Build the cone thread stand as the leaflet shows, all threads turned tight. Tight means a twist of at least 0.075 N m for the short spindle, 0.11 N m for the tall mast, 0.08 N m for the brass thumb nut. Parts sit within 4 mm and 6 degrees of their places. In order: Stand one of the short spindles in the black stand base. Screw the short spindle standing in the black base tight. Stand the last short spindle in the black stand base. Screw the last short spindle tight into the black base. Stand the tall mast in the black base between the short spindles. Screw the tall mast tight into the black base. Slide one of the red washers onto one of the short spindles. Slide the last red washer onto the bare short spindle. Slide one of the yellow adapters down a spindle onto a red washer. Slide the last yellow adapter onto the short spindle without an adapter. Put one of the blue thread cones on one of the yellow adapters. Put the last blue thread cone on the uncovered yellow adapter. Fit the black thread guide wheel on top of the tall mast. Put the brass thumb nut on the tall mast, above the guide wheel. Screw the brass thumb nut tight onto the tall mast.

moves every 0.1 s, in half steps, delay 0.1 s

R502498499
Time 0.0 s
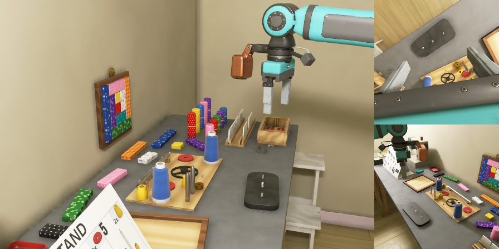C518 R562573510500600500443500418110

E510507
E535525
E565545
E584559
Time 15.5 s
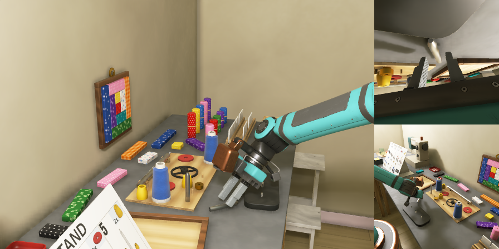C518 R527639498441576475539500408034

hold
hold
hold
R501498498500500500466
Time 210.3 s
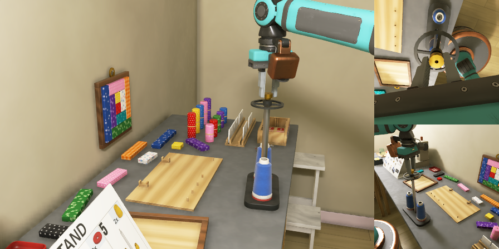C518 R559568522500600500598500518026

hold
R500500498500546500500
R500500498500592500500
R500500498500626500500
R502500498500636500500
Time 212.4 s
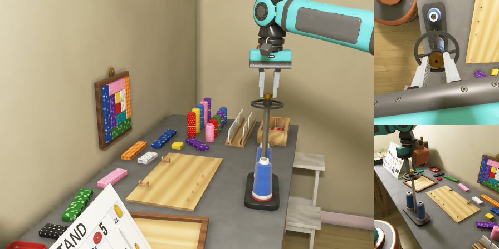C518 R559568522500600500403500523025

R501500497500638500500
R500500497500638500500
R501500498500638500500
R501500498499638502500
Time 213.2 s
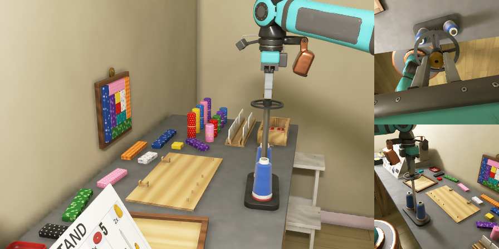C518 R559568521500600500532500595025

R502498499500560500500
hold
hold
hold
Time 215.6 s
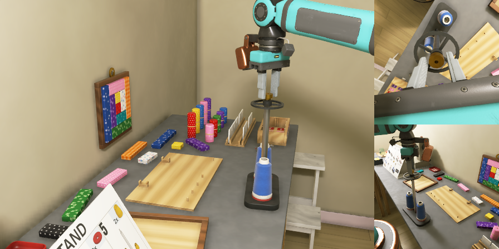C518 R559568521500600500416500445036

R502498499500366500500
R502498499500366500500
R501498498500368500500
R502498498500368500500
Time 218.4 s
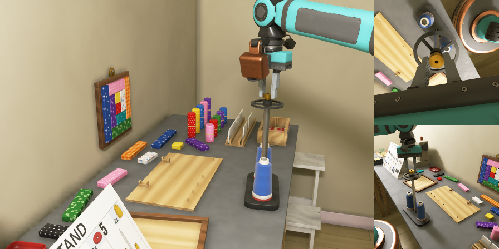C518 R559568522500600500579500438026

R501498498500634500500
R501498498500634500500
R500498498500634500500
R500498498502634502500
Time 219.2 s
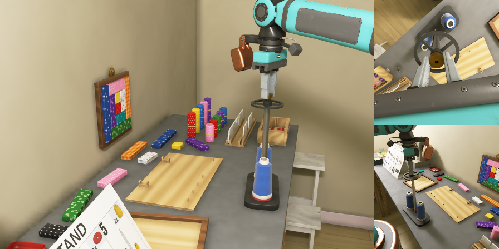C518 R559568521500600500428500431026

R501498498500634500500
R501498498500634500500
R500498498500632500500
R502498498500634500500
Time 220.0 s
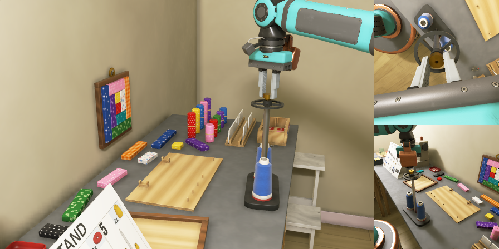C518 R559568521500600500434499575026

R501498498500634500500
R501498498500634500500
R500498498500634500500
R502498498500634500500
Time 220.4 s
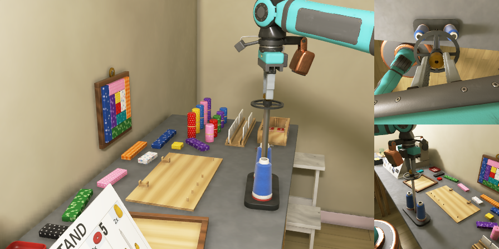C518 R559568522500600501508499600026

R502498499501614502500
R502498499501570502500
R502498499500530500500
hold
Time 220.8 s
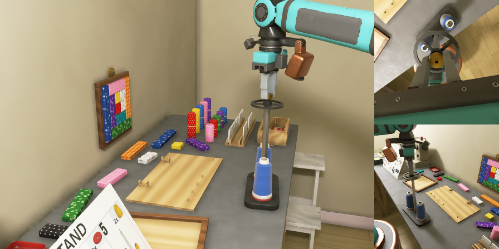C518 R559569522500600501566499575026

hold
hold
R501498499500496500511
R501498499500486500500
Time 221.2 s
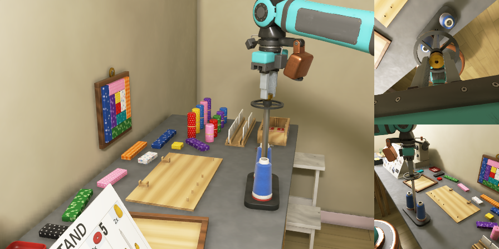C518 R559569522500600501571500570026

R501498499500450500500
R501498499500410500500
R502498499500382500500
R501498497500370500500
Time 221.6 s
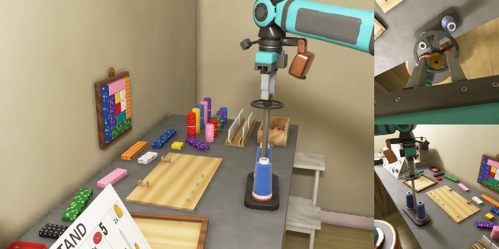C518 R559569522500600500543500590037

R501498497500368500500
R502498498500366500500
R502498498500368500500
R500498498502368500500
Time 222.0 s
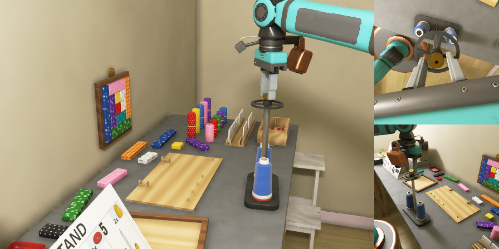C518 R559569522500600500466500594037

R501498498502368501500
R502498497502368501500
R501498499500368500500
R502498499502368499500
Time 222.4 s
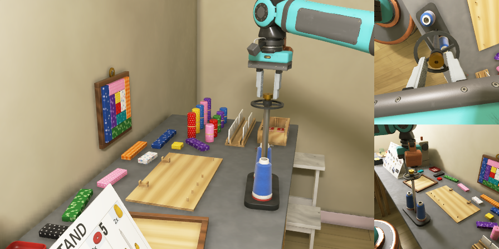C518 R559569522500600500409500541037

R502498499502368499500
R502498498500366500500
R502498498500366500500
R501498498500368500500
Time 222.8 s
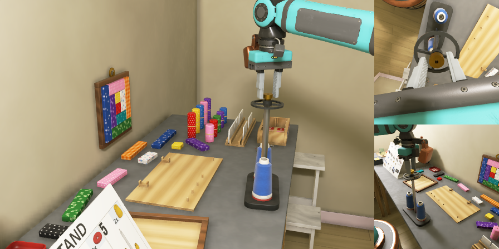C518 R559569522500600500404500473037

R501498498500368500500
R503498497500368500500
R502498499500368500500
R502498499500368500500
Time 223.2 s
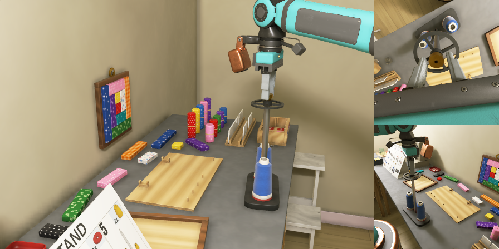C518 R558569522500600500453500412037

R502498499500368500500
R502498498500368500500
R502498498500368500500
R501498498500368500500
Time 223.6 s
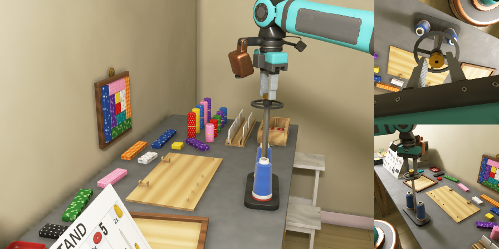C518 R559569522500600501539501408037

R501498498500368500500
R501498498500366500500
R502498499500368500500
R502498499500398500500
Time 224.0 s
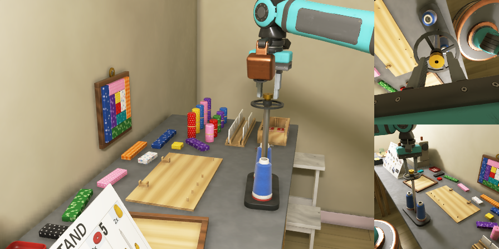C518 R559569522499600500589501455037

hold
R502498498500480498500
hold
hold
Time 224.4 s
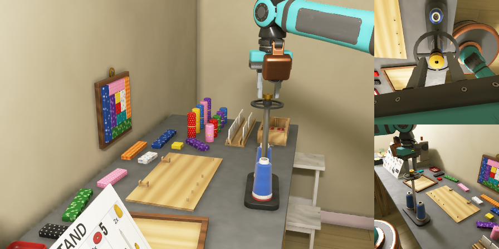C518 R559569522500600500600500499037

R502498498500500500494
hold
R502498498500500500494
hold
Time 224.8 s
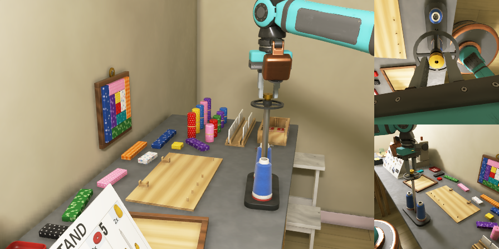C518 R559569522500600500600500499026

R500498498500500500494
hold
hold
R502498498500532500500
R502498498502576500500
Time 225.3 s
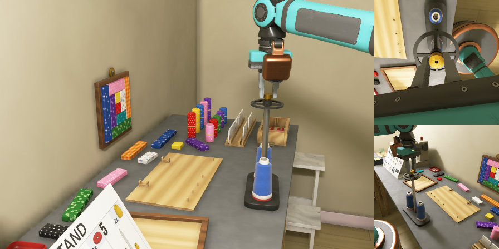C518 R559569522500600500600500499026

R502498498502612502500
R502498498500628502500
R502498499501632502500
R502498499500634500500
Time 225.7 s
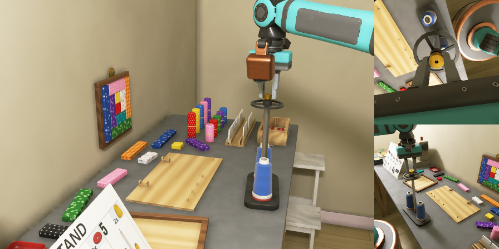C518 R559569521500600501584500446026

R501498499500634500500
R501498498502634501500
R501498498501632503500
R500498498500632502500
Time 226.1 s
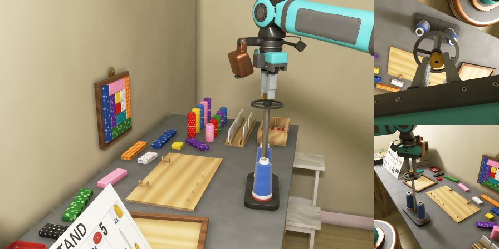C518 R559569522500600500520500402026

R502498498500632502500
R502498498500634500500
R501498497500634500500
R502498499500634500500
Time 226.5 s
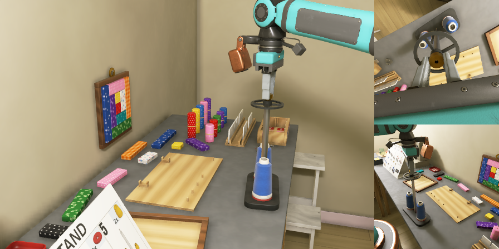C518 R559569522500600500443500418026

R501498499500634500500
R501498498500634500500
R501498498500632500500
R500498498500632500500
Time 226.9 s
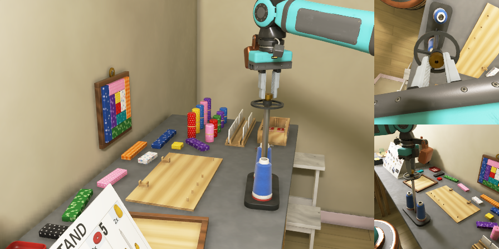C518 R559569522500600500401500484026

R502498498500632500500
R501498498500634500500
R501498497500634500500
R502498499500634500500
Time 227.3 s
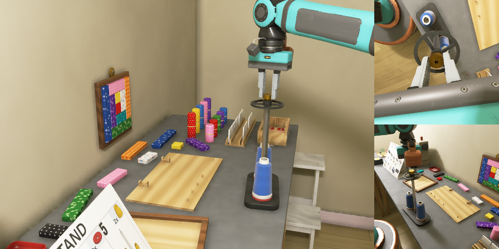C518 R559569522500600500414500551026

R501498499500634500500
R501498498500634500500
R501498498500632500500
R500498498500632500500
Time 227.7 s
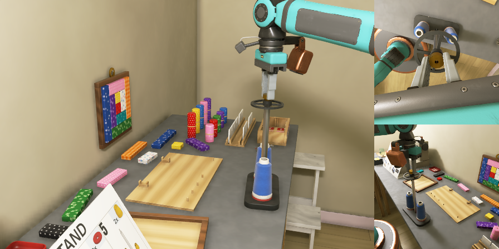C518 R559569522500600500488500599026

R502498498500632502500
R502498499501614502500
R502498499500572500500
hold
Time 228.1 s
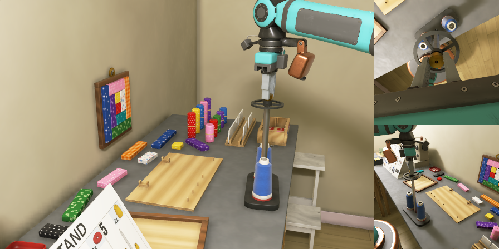C518 R559569522500600501561500579025

R501498499500508500500
hold
hold
R501498499500496500511
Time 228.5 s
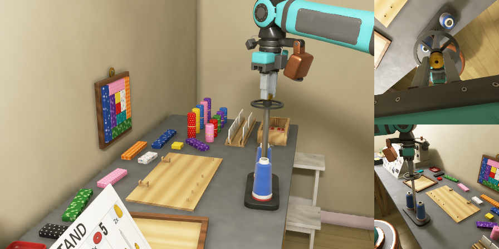C518 R559569522500600500571500570025

R501498499500486500500
R501498499500448500500
R501498499500410500500
R502498499500380500500
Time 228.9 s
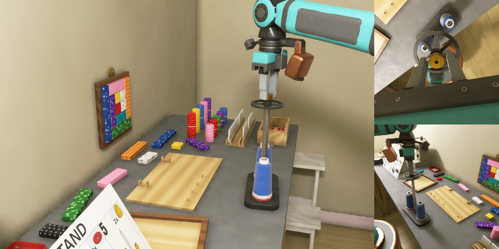C518 R559569522500600500564500577036

R501498497500370500500
R501498497502368499500
R502498498502368500500
R502498498502368500500
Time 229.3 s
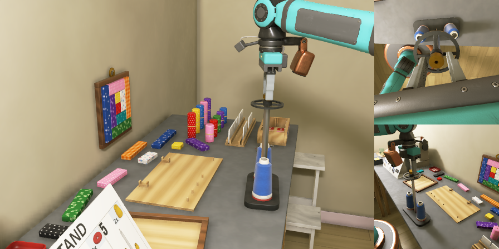C518 R559569522500600500495500600036

R500498498500368500500
R501498498500368500500
R501498498500368500500
R502498499500368500500
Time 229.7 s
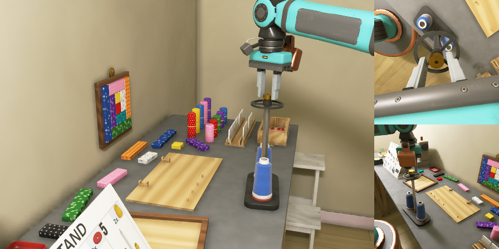C518 R558569522500600500425500566036

R502498499500368500500
R501498497502368499500
R502498498502366500500
R502498498500366500500
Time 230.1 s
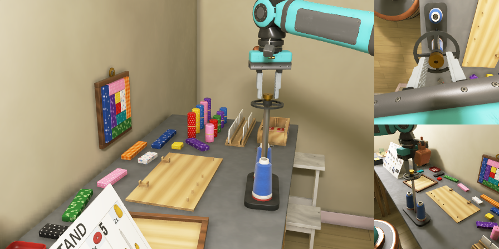C518 R558569522500600500400500492036

R502498499500368500500
R501498498500368500500
R501498498500368500500
R502498499500368500500
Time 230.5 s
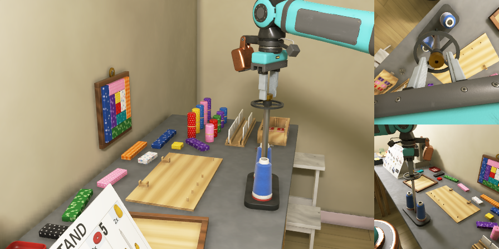C518 R558569522500600501436501423036

R502498499500368500500
R501498498500368500500
R502498498500368500500
R502498498500368500500
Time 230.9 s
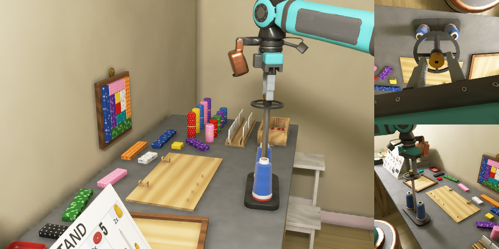C518 R558569522500600501511501401036

R503498499500368500500
R501498498500366500500
R501498498498366499500
R502498499499368498500
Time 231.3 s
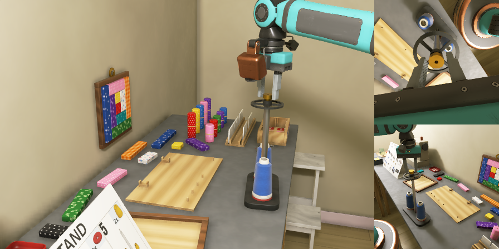C518 R559569521499600501579501439036

R502498499500400500500
R501498498500444500500
hold
hold
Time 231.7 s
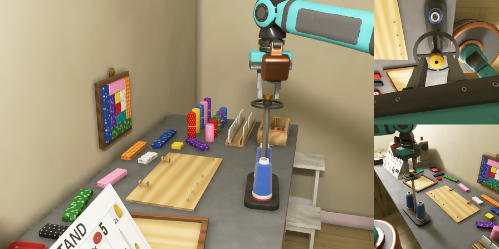C518 R559569522499600500600501495036

hold
R502498500502500500494
hold
R502498498500500500494
